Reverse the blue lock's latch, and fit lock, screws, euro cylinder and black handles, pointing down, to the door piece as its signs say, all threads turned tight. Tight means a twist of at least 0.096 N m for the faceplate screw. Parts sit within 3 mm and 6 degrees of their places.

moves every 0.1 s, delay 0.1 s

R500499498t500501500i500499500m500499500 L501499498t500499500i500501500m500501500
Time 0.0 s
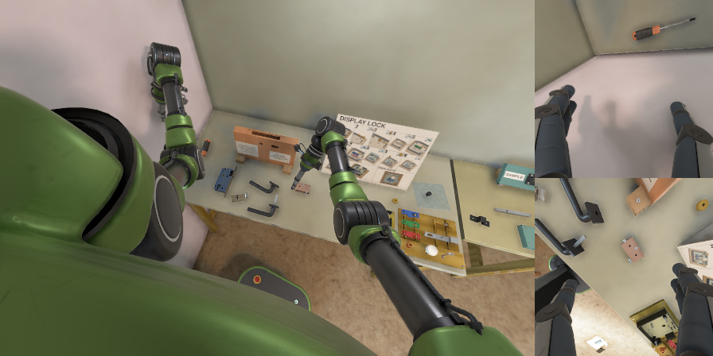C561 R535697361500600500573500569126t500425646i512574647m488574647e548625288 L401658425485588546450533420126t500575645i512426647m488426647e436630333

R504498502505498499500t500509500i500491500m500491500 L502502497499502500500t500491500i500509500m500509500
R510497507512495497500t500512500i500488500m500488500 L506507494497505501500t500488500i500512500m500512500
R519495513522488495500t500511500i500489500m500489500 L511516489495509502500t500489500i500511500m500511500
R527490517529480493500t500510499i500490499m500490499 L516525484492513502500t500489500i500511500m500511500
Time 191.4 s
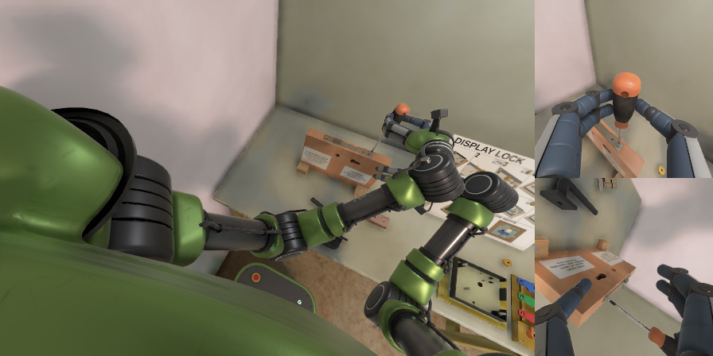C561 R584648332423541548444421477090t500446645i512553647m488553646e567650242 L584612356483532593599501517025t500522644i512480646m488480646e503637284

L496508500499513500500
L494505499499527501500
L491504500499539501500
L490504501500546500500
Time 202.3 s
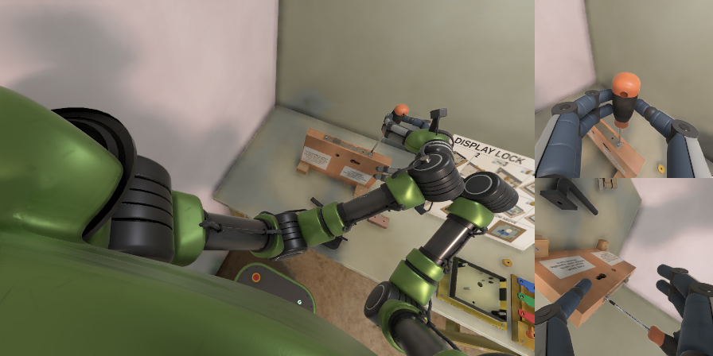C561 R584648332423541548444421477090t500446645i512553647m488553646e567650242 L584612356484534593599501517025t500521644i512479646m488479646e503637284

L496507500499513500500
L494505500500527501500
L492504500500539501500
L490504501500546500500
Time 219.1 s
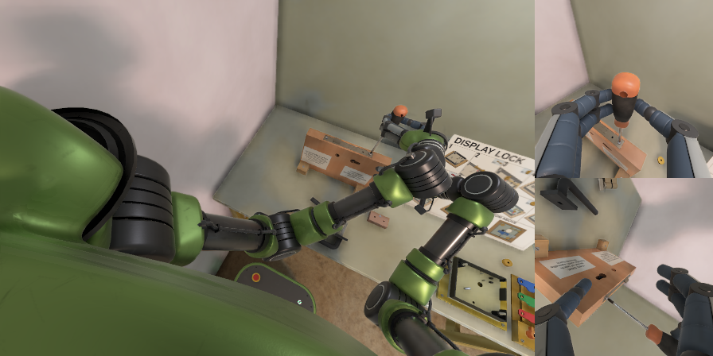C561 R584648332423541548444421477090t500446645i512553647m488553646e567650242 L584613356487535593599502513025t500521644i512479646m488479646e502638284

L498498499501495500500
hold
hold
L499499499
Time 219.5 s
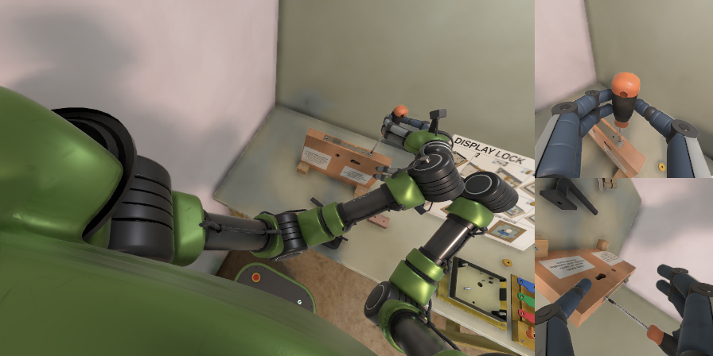C561 R584648332423541548444421477090t500446645i512553647m488553646e567650242 L584613356483535592598502517025t500521644i512479646m488479646e503637284

hold
hold
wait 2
L498500499501500499500
L498504499
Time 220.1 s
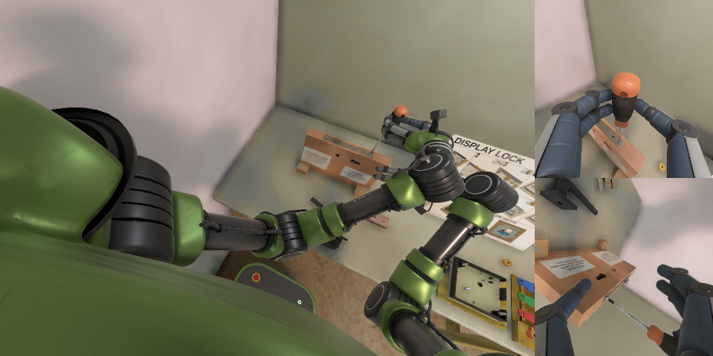C561 R584648332423541548444421477090t500446645i512553647m488553646e567650242 L584613356483534592599501517025t500521644i512479646m488479646e503637284

L498507499501502499500
L496507500500513500500
L494505500500527500500
L492504501500539500500
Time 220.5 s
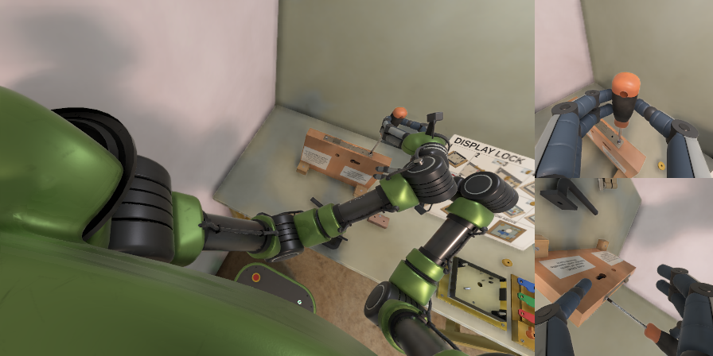C561 R584648332423541548444421477090t500446645i512553647m488553646e567650243 L584614356494534594600501506025t500521644i512479646m488479646e498641284

L490504501500546500500
L490504502500549500500
L491504503500550500500
L492504503500550500500
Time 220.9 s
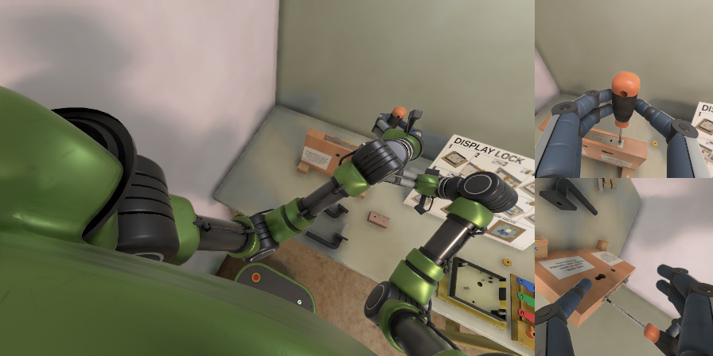C561 R584648332423541548444421477090t500446645i512553647m488553646e568650243 L583615357540534585590501457025t500521644i512479646m488480646e483648287

L493504504500552500500
L494504505500556500500
L494503506500558500500
L494503507499556499500
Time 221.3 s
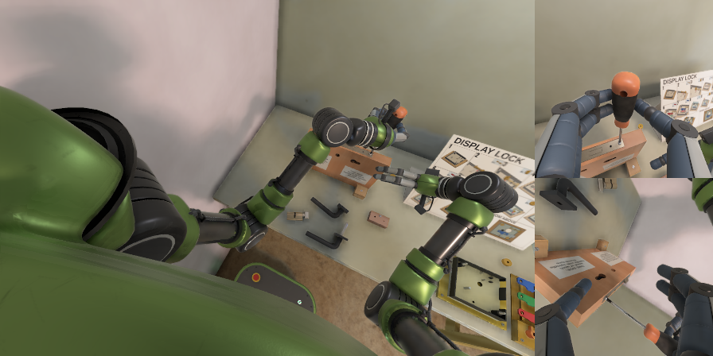C561 R584648333423541548444421477090t500446645i512553647m488553646e568650243 L583615358579534550553502415025t500521644i512479646m488479646e478647298

L494502507499549499500
L495497505499534499500
L497494501500515500500
L499494496500489500500
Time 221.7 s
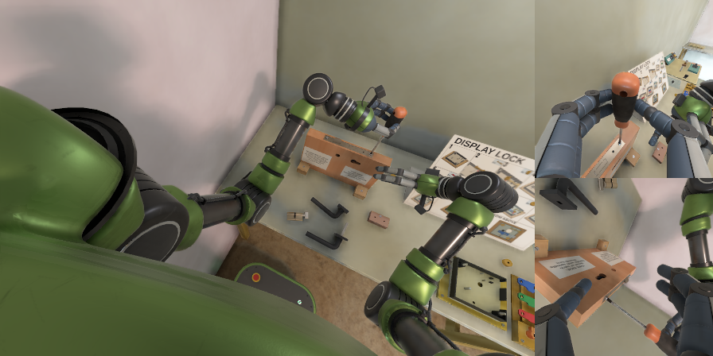C561 R584648332423541548444421477090t500446645i512553647m488553646e567650242 L581614358593534513514501401025t500521644i512479646m488479646e481641310

L501495492500467500500
L501496490500453500500
L501497490501447500500
L502497492501446499500
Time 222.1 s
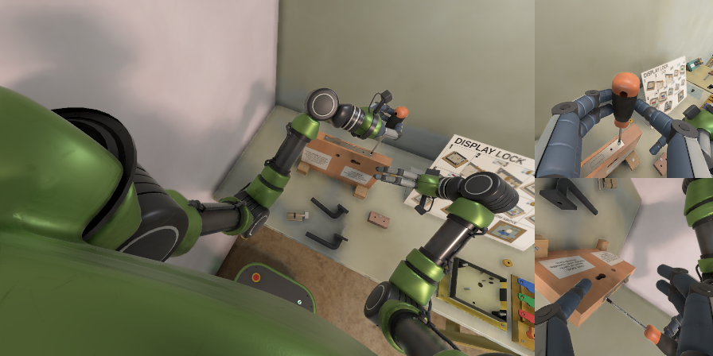C561 R584648332423541548444421477090t500446645i512553647m488553646e567650242 L582614357579535549552502415025t500521644i512479646m488479646e479647298

L503497494501447499500
L504496494501448498500
L505496494501449498500
L506496494502448499500
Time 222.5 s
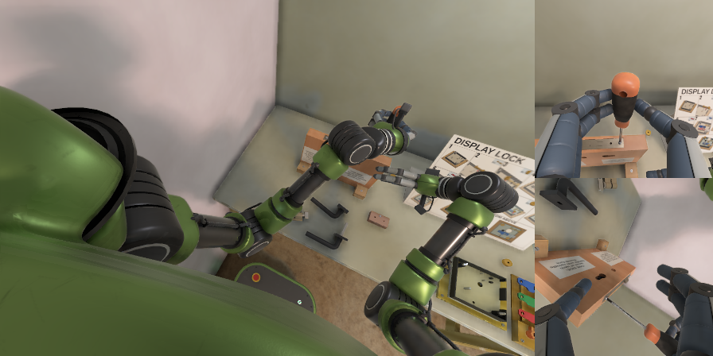C561 R584648332423541548444421477090t500446645i512553647m488553646e567650242 L583614357540535584590502457025t500521644i512479646m488480646e483647288

L506496495502448499500
L506496496502454499500
L504495496502463499500
L502496497501476499500
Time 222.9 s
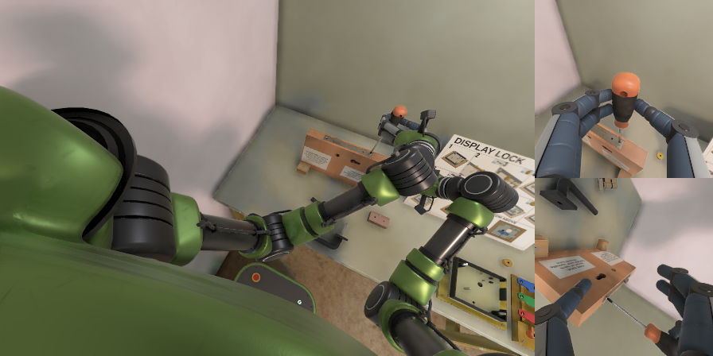C561 R584648332423541548444421477090t500446645i512553647m488553646e567650242 L584614356494534594600502506025t500521644i512479646m488479646e499640284

L500497498501487499500
hold
L498499499
hold
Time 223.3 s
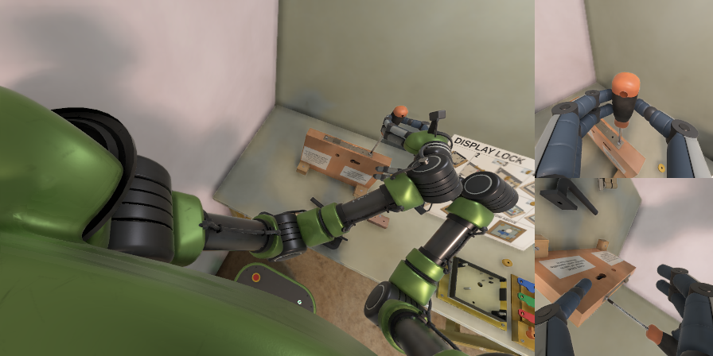C561 R584648332423541548444421477090t500446645i512553647m488553646e567650242 L584613356483534593598501517025t500521644i512479646m488479646e503638284

hold
hold
L498503500
L498507500500502500500
L496508500499514501500
